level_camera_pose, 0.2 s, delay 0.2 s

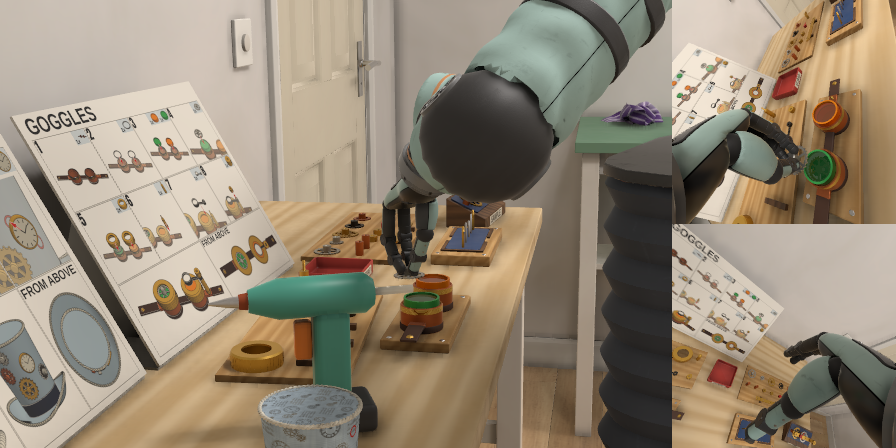R 128 -33 1239, 0 100 0, -81 0 58, 81, tips 13 -10 103, 18 89 104, 3 90 105. L 73 289 1061, -1 100 1, 52 1 -85, 1, tips 13 -33 103, 20 -47 105, 5 -45 104. Camera 374, -1 22 98, 100 3 0
R532492560500600500419500558081t500500500i500500500m500500500 L518572515499600501552501415001t500500500i500500500m500500500

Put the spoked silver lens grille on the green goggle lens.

L522577515499600500552501415000t501491497i498506498m500504498
